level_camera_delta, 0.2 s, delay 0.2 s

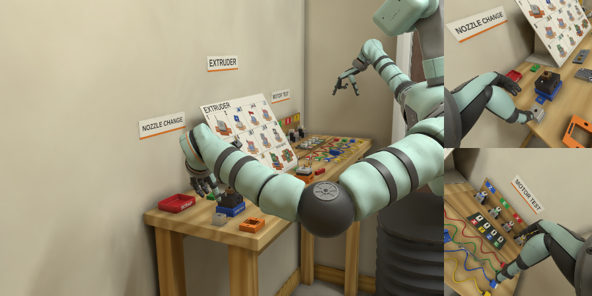R 524 170 1734, 0 100 0, -87 0 50, 61, tips 13 -11 103, 13 89 104, 5 37 63. L -40 324 928, 32 91 26, 58 3 -82, 46, tips 13 -10 105, 18 -68 105, 3 -69 105. Base. Camera 404, -1 22 98, 100 4 0

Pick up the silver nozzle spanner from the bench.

R500500500500500500501t500500500i501500500m500500500 L494481508493544513501t500500500i500500500m500500500 B500500500
